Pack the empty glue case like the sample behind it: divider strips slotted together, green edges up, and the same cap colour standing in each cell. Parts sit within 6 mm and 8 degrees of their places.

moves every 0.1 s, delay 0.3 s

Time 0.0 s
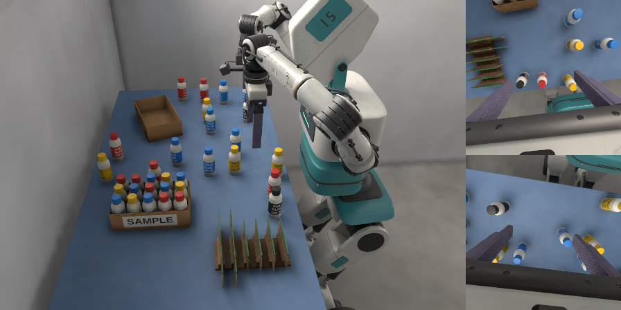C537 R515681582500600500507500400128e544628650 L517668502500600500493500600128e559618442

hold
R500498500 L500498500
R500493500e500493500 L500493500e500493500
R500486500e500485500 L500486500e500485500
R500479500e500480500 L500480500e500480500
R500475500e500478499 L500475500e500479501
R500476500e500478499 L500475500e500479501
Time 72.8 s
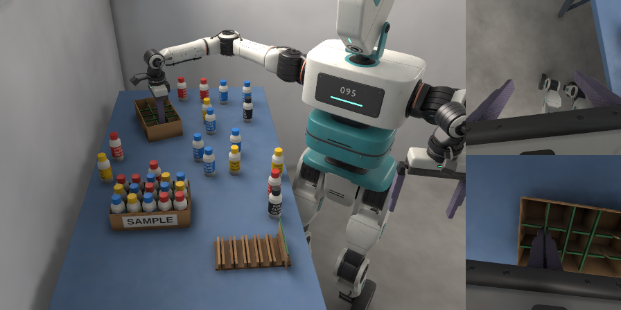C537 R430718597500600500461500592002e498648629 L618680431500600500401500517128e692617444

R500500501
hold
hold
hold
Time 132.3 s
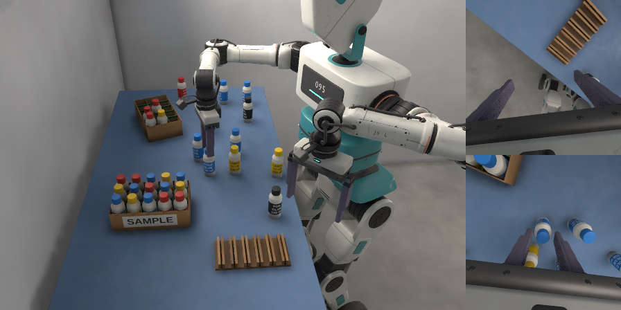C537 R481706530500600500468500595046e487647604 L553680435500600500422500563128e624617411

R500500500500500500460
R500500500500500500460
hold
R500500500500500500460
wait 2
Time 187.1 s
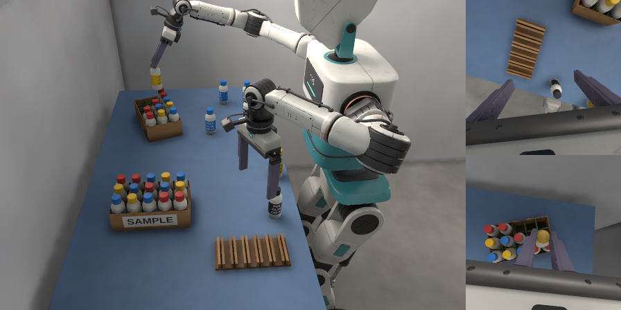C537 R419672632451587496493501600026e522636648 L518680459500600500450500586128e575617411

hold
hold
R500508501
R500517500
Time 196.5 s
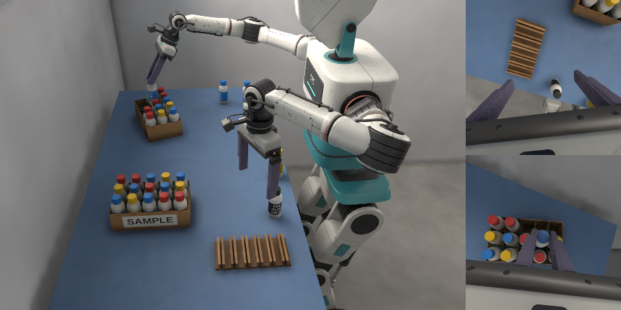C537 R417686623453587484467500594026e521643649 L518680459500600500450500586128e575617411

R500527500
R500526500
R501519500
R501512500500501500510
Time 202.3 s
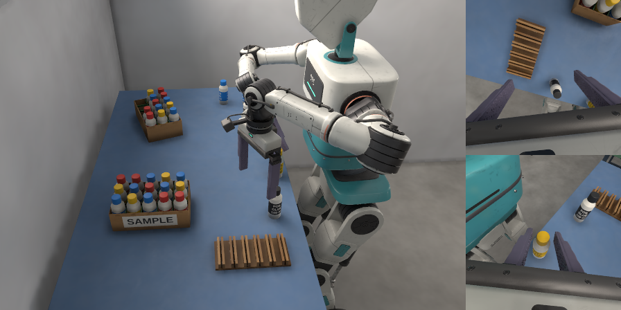C537 R541704526542567439417500444046e520667642 L518680459500600500450500586128e575617411

R500500500500500500464
hold
hold
hold
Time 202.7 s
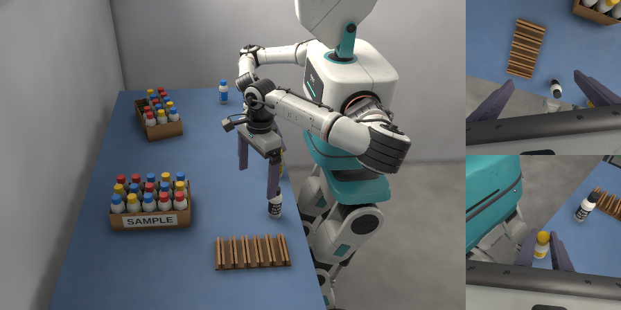C537 R541704526542567439417500444026e520667642 L518680459500600500450500586128e575617411

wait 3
R499491501
R497481502500501500500
R490470505500503500500
R483463510499506500500
R474463517500509500500
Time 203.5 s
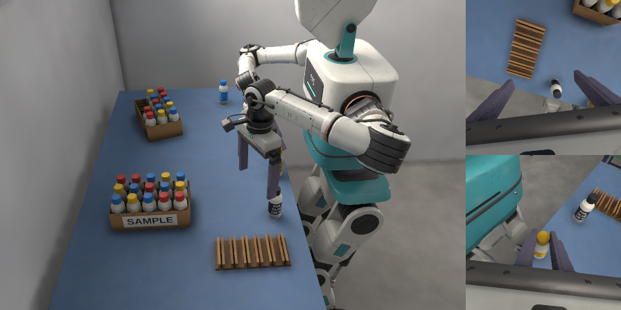C537 R541702527542567438417500444026e520667642 L518680459500600500450500586128e575617411

R467467521500511500500
R462473524500512500500e516482524
R459479525500513500500
R457483527500514500500
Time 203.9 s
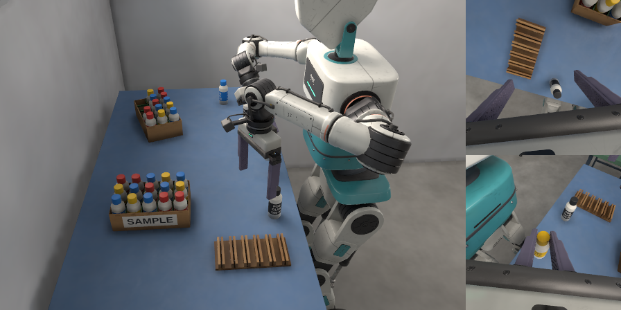C537 R532687532534567434411500454026e522659647 L518680459500600500450500586128e575617411

R456486528500515500500
R455488528500515500500
R455490528500515500500
R455492529500515500500
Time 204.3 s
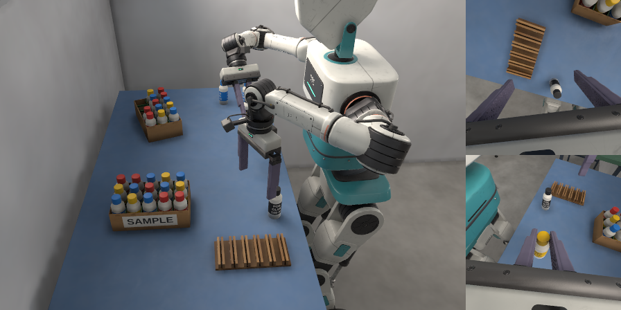C537 R514677544520567429404500473026e529653657 L518680459500600500450500586128e575617411

R454494529500515501500
R454495530500516501500
R454495530500516500500
R454496530500515500500
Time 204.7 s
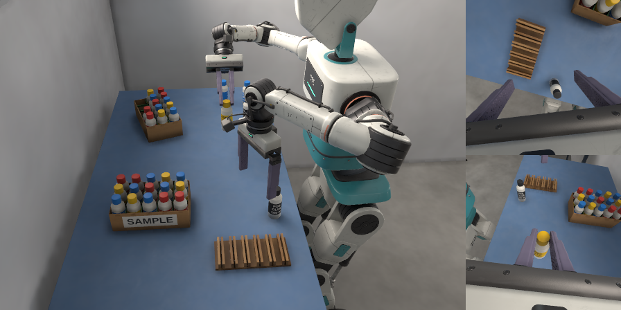C537 R494673557504567426400501495026e535651662 L518680459500600500450500586128e575617411

R455497530500515500500e501495501
R454498530500516501500e501494501
R454499531500516501500
R455500531500515500500
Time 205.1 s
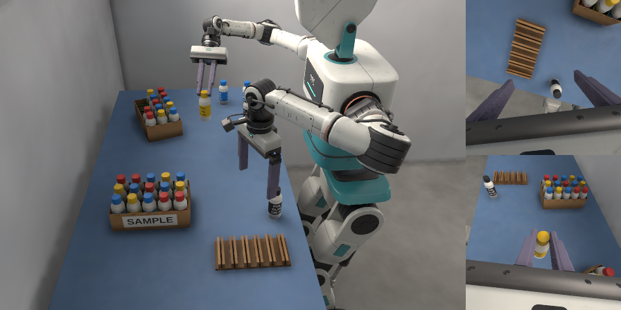C537 R473672570487567427402501519026e538650664 L518680459500600500450500586128e575617411

R455499531501515500500
R454499531501516501500
R454500531500516501500
R455500531500516500500
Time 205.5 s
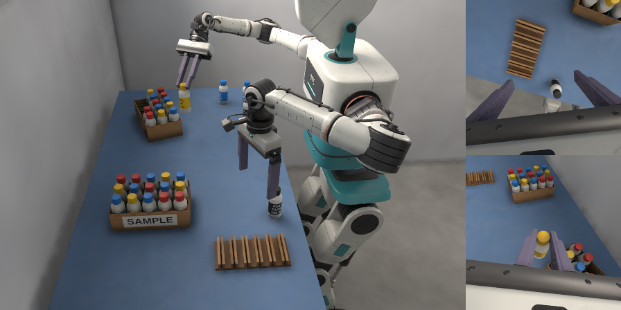C537 R453671584470567432409501541026e537649664 L518680459500600500450500586128e575617411

R455500532500516500500
R455499532500516501500
R455499532500515501500
R457499530501515501500
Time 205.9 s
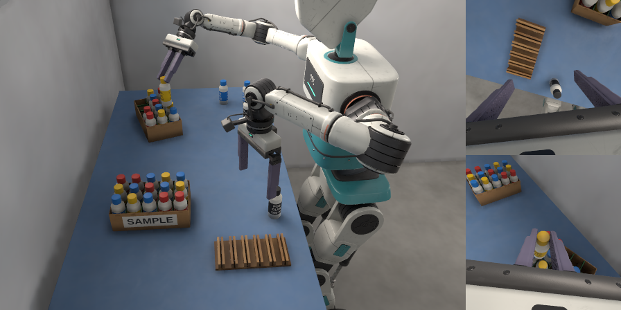C537 R433671598455567441421501561026e532648660 L518680459500600500450500586128e575617411

R460500528501514501500
R469500522500511500500
R479499515500508500500
R490499507
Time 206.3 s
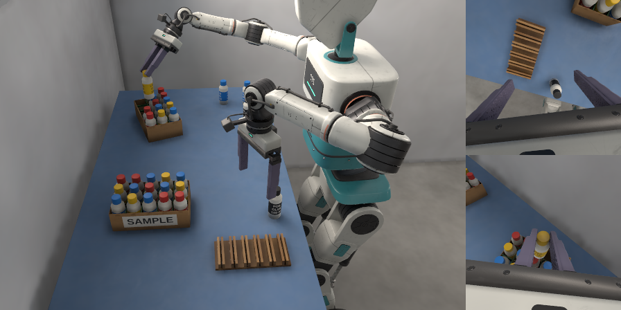C537 R414671612443567453436500577026e525646653 L518680459500600500450500586128e575617411

hold
hold
hold
R500508499
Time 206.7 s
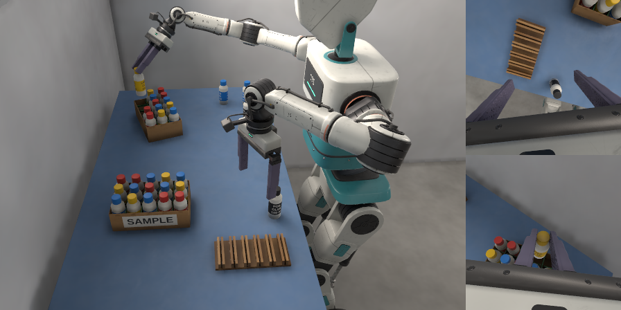C537 R406671618439567458444500583026e520644647 L518680459500600500450500586128e575617411

R500516500
R500524500
R500528500
R501526500
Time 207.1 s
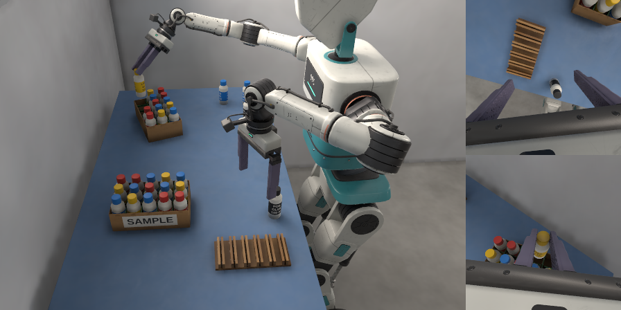C537 R406674617439567458444500583026e520645647 L518680459500600500450500586128e575617411

R501519500
R500514500
R500513500
R500518500
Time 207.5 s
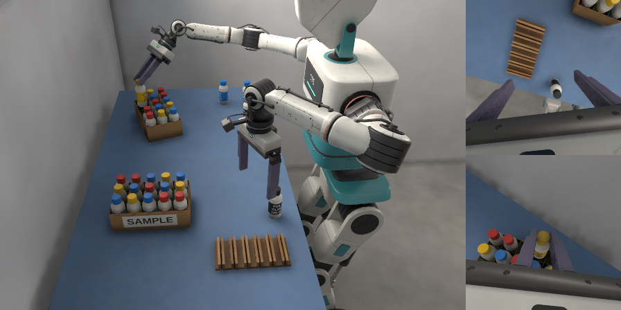C537 R406685617439567458444500583026e522650649 L518680459500600500450500586128e575617411

R500525500
R500527500
R500526500
R501520500
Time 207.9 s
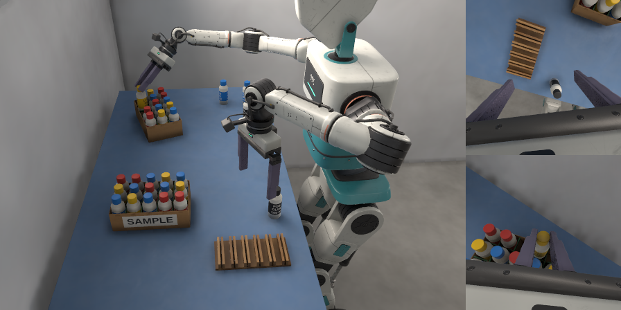C537 R406693617439567458444500583026e522654649 L518680459500600500450500586128e575617411

R501512500500500500510
R500505500500500500507
hold
hold
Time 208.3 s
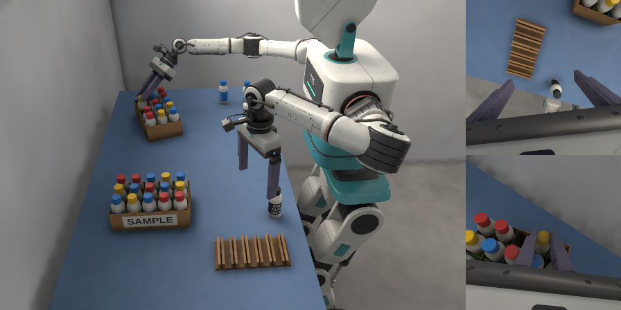C537 R406703617439567458444500583026e523658648 L518680459500600500450500586128e575617411

hold
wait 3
R500492500
R503483501
R514478506501499499500
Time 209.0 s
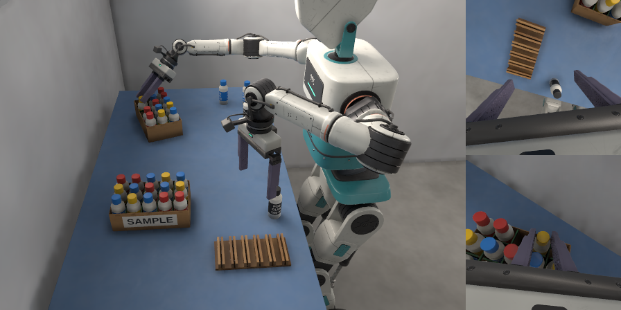C537 R406703617439567458444500583033e523659648 L518680459500600500450500586128e575617411

R527479513502498498513e519485525
R537486519503497497500e528488530
R545496521503496496500
R548501522503495496500
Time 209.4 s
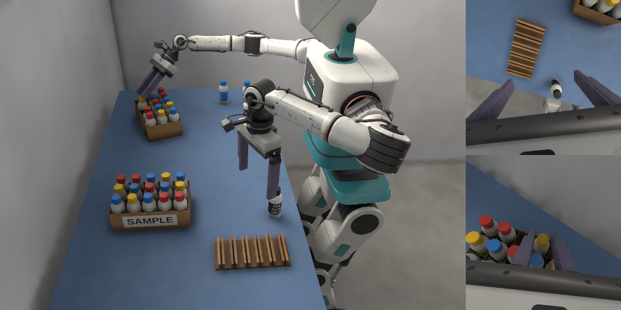C537 R409697618439568458443500582033e525656651 L518680459500600500450500586128e575617411

R548501523503495496500
R548501522503495495500
R548501522503495495500
R548501523503495495500
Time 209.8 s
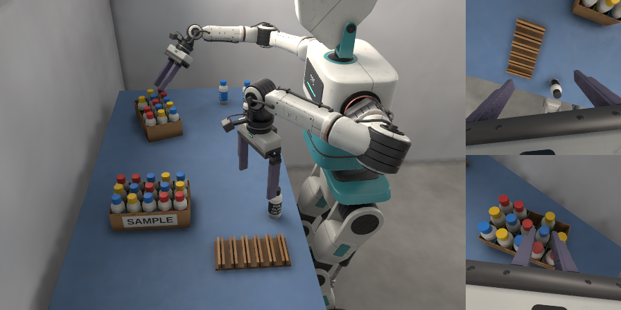C537 R427694627444572459440498580033e539653665 L518680459500600500450500586128e575617411

R549501523503495495500
R549500522503495495500
R548500523503495496500
R548501523503495496500
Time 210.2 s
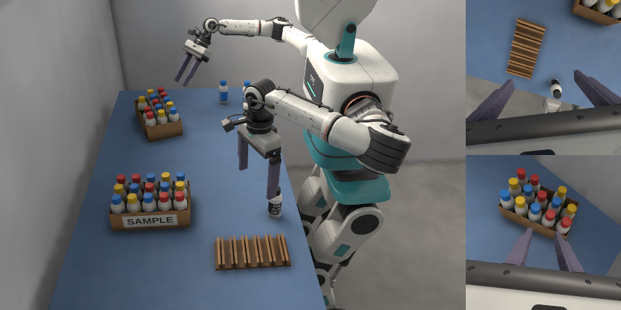C537 R448694637452578460434498576046e555650673 L518680459500600500450500586128e575617411

R548501523503495495500
R546501522503495495500
R542500520503495496500
R532500515502496497500
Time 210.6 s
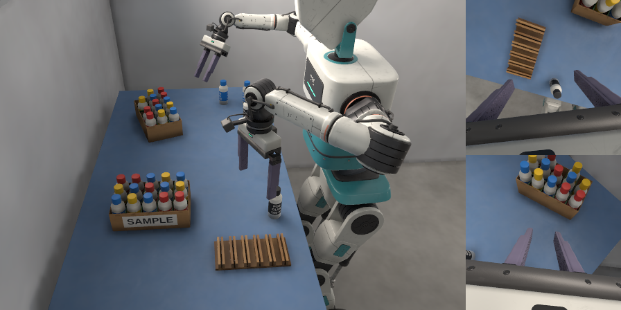C537 R469694648459582461430499571046e572645678 L518680459500600500450500586128e575617411

R521500510501498497500e514500500
R511501505501499498500
hold
hold
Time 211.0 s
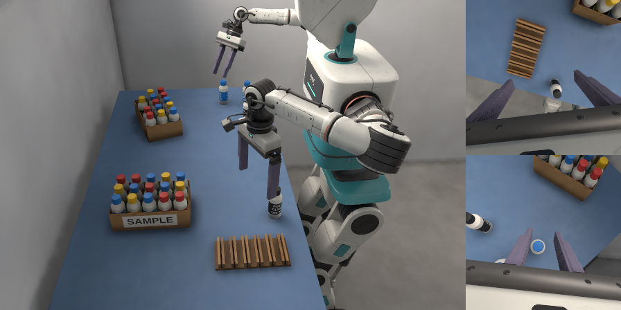C537 R487694656465586462425499566046e585641678 L518680459500600500450500586128e575617411

hold
R500505501
R500512501
R500517501
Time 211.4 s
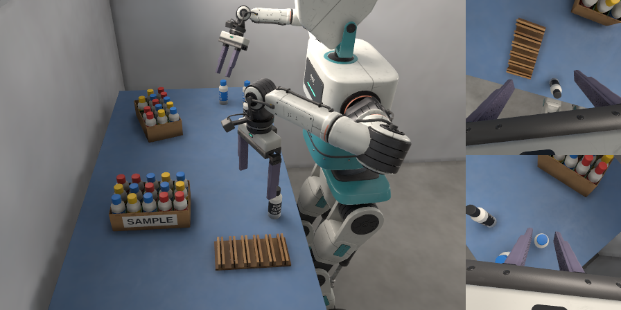C537 R490694657467587462425500566046e587641678 L518680459500600500450500586128e575617411

R500520500
R500518500
R500514500
R500507500
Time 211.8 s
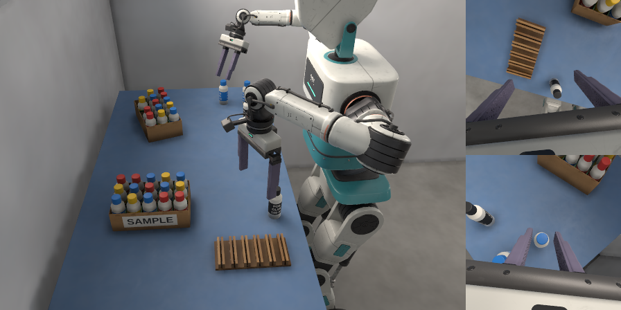C537 R490699658467587462425500566046e587641678 L518680459500600500450500586128e575617411

hold
R500500500
R500500500500500500460
R500500500500500500460
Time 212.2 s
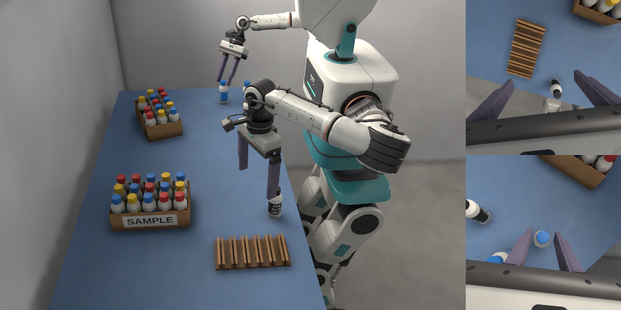C537 R490705658467587462425500566046e587641678 L518680459500600500450500586128e575617411

R500500500500500500460
R500500500500500500466
hold
hold
hold
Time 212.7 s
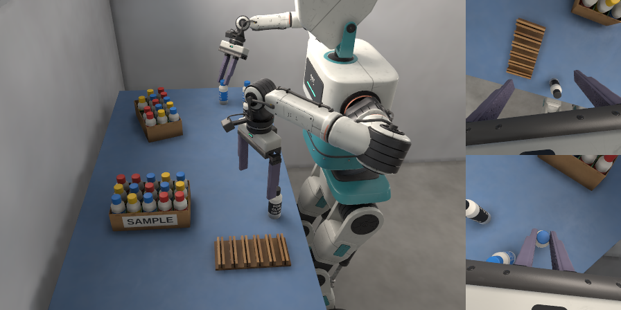C537 R490705658467587462425500566026e587641678 L518680459500600500450500586128e575617411

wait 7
R499491500
R498480499
R495468497500502500500
R490459493500503500500
R481457488500505500500
R473460484500507500500
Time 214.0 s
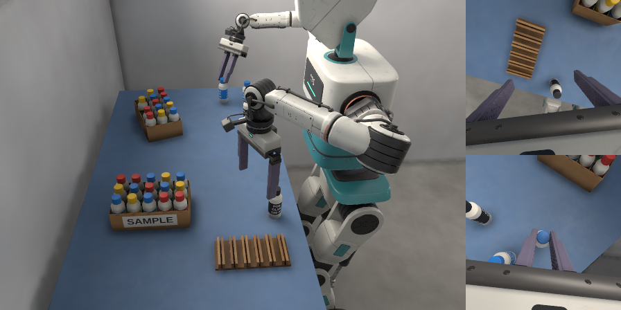C537 R489701657467587462425500566026e587641678 L518680459500600500450500586128e575617411

R467466479500509500500
R462473476500511501500
R459480474500512501500
R457485473499512501500
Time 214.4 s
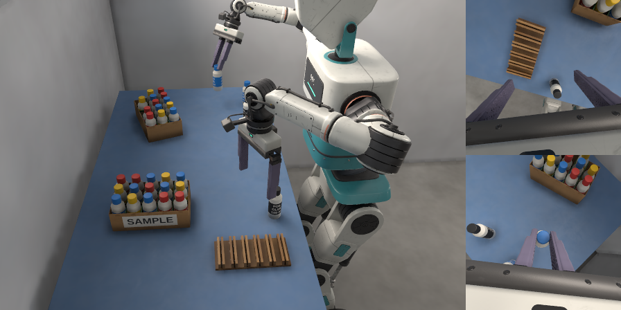C537 R482683653465587465430500571026e578643678 L518680459500600500450500586128e575617411

R456490473500512501500e455502486
R456493472500513501500e457499483
R456496472500513501500e457499480
R456499472500513501500e458500476
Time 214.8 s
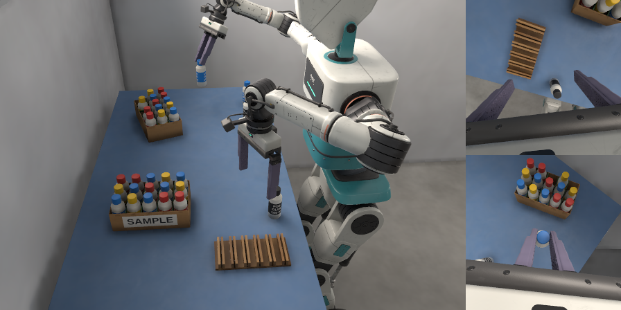C537 R464674641459587472443500582026e558646675 L518680459500600500450500586128e575617411

R456500473500513501500e459498472
R456500473500513501500e462495469 Le500500500
R456500472500513501500
R456500473500512501500
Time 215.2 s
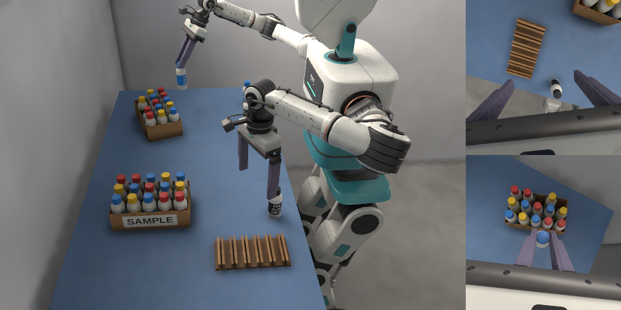C537 R445672629455587480460500592026e539646665 L518680459500600500450500586128e575617411

R458500474500512501500
R461500476501512501500
R470500482501509501500
R480500488501506501500
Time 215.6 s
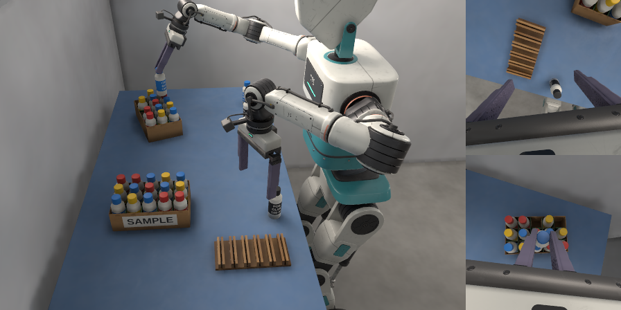C537 R425672617452587489479501598026e522643649 L518680459500600500450500586128e575617411

R489500496
hold
hold
hold
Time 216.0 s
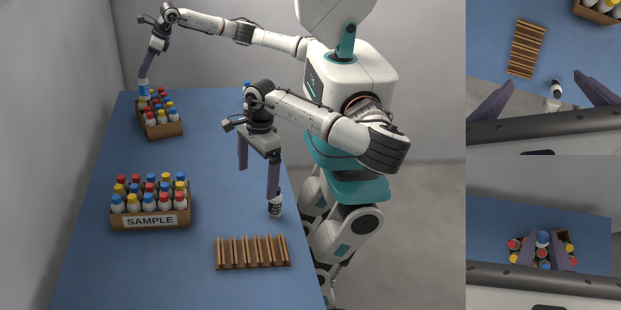C537 R412672608451587496493500600026e512639633 L518680459500600500450500586128e575617411

R500507500
R500516500
R500525500
R500529501
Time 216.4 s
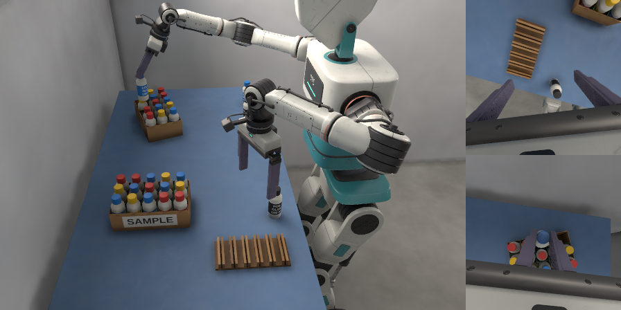C537 R411672608450587497493500600026e512639632 L518680459500600500450500586128e575617411

R500526501499500500500
R500519500
R501514499
R501513500
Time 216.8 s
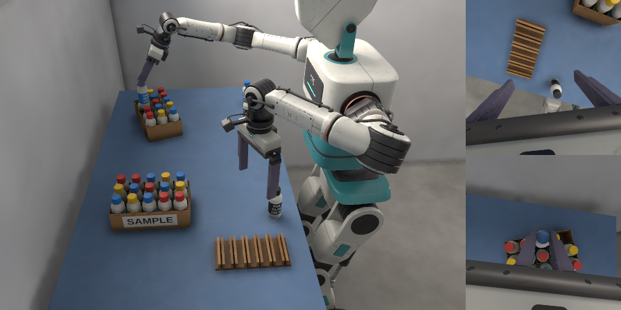C537 R411682608450587497493499600026e513644634 L518680459500600500450500586128e575617411

R500518500
R500524500
R500527500
R500526500
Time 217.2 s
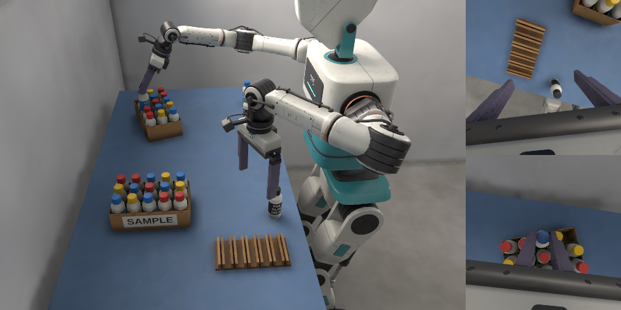C537 R411689608450587496493500600026e513648636 L518680459500600500450500586128e575617411

R500519500
R500512500500500500510
R500506500500500500507
hold
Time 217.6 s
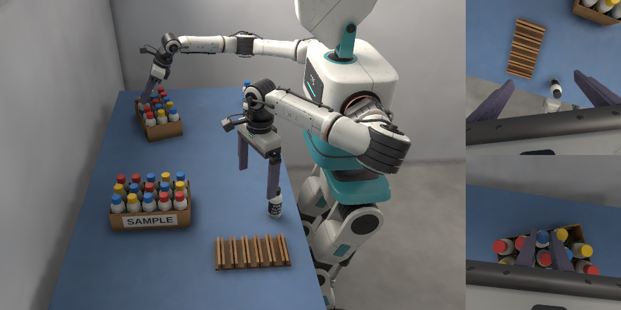C537 R411701608450587496493500600026e514653637 L518680459500600500450500586128e575617411

hold
hold
hold
hold
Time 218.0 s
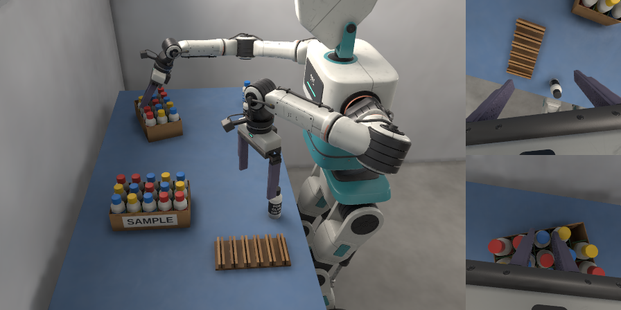C537 R411704608450587496493500600036e514655637 L518680459500600500450500586128e575617411

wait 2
R500491500
R501481500
R506470502500498501500
R512464505499494501513
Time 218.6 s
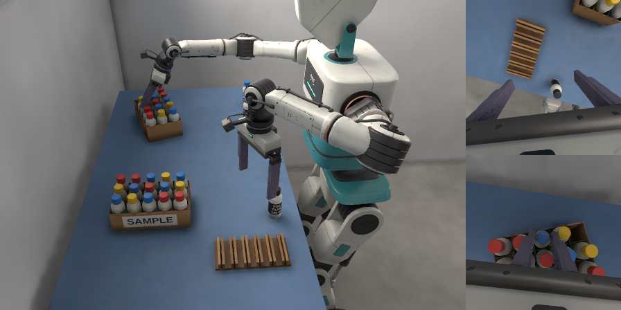C537 R411704608450587496493500600033e514655637 L518680459500600500450500586128e575617411

R524473511498489501500
R535487515498485502500
R540497517497483502500
R540500517496482502500
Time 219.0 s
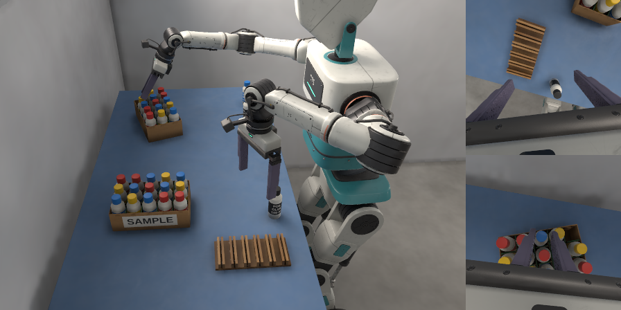C537 R413692609449586494489501599033e516650640 L518680459500600500450500586128e575617411

R540501517497482502500
R541501517497482502500
R541501517496482502500
R542501517496482502500
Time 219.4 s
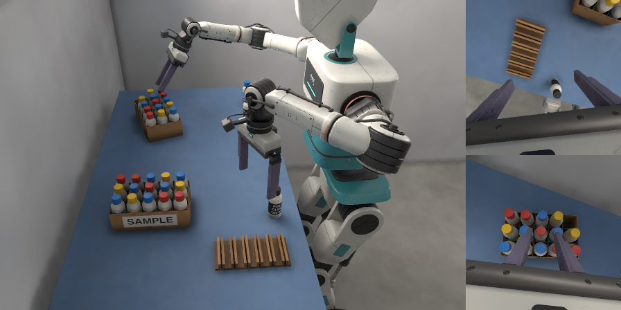C537 R430688616449583478465504594046e531653658 L518680459500600500450500586128e575617411

R542501517497482502500
R542501517497481501500
R542501517497481501500
R542501518497482502500
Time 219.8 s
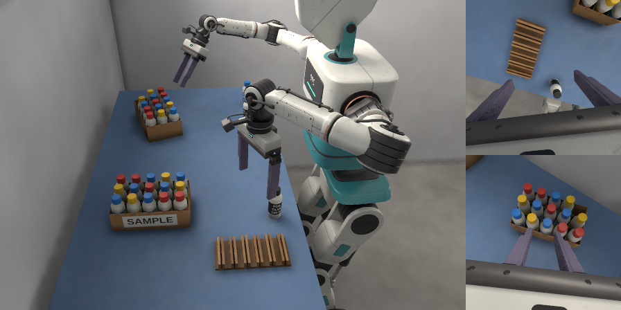C537 R448688624454580462442505581046e549653671 L518680459500600500450500586128e575617411

R542501518496482502500
R542501518496482502500
R542502518497482502500
R543502518497482502500
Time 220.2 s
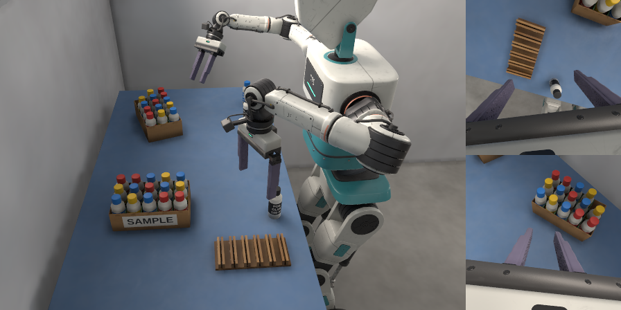C537 R466689631464577447422506562046e564648676 L518680459500600500450500586128e575617411

R543502519497482502500
R543502519497482502500
R543503519497482502500
R543504519497482501500e510498500
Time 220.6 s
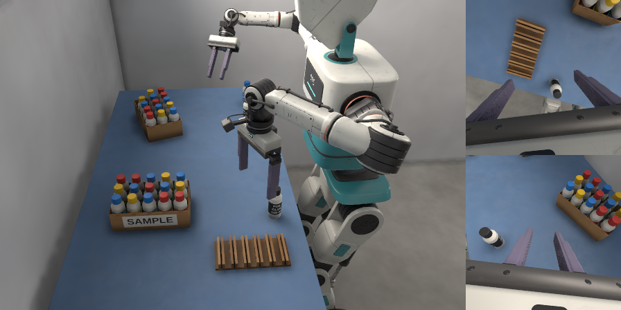C537 R485689639477573435408505538046e576643678 L518680459500600500450500586128e575617411

R541505518498483501500e508500500
R537506517498485502500
R528508513498488501500
R519509508499492500500
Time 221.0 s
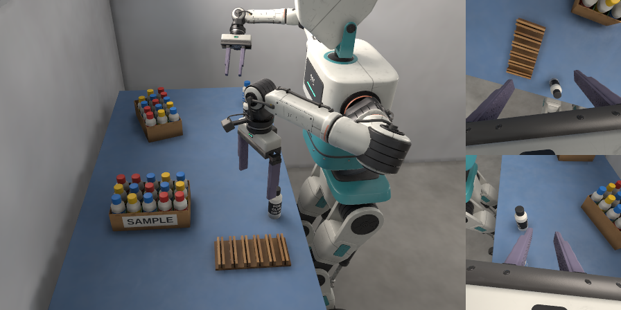C537 R504690648493569428401502512046e582639678 L518680459500600500450500586128e575617411

R509506504500496500500
hold
hold
hold
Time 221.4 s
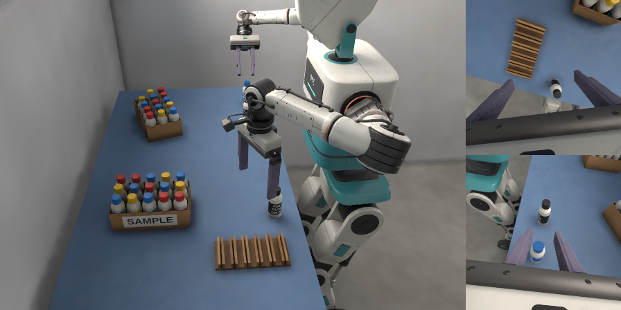C537 R517693653504567425400500494046e584639678 L518680459500600500450500586128e575617411

R500506501
R500512501
R500517500
R500520500
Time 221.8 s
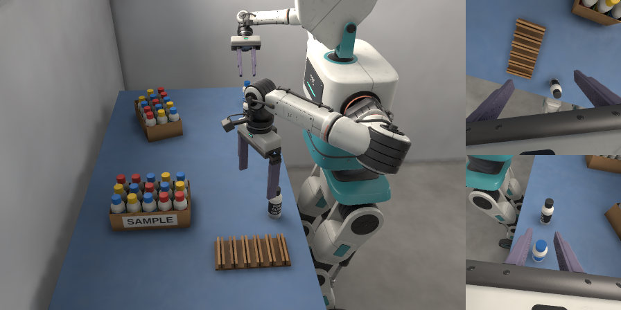C537 R517694654505567426400500493046e584639678 L518680459500600500450500586128e575617411

R500518500
R499514500
R500508501
hold
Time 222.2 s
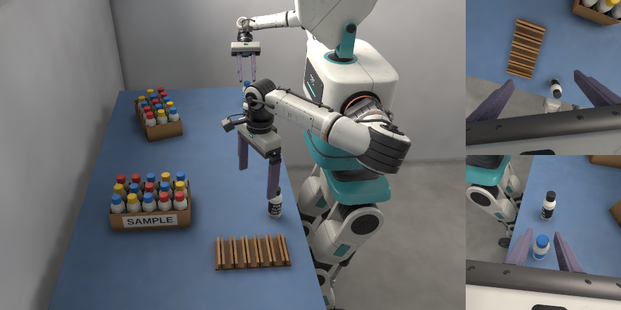C537 R518701654505567426400500493046e583639678 L518680459500600500450500586128e575617411

R500500500
R500500500500500500460
R500500500500500500460
R500500500500500500460
hold
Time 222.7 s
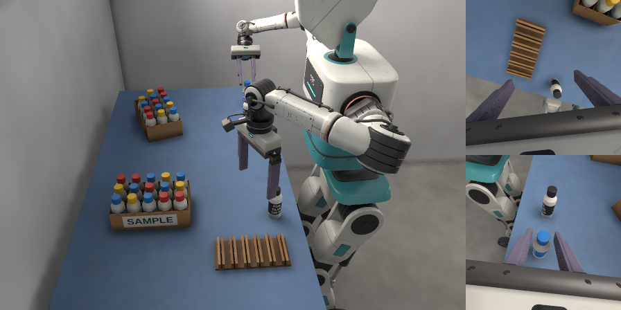C537 R518704654505567426400500493046e582640678 L518680459500600500450500586128e575617411

R500500500500500500460
hold
hold
hold
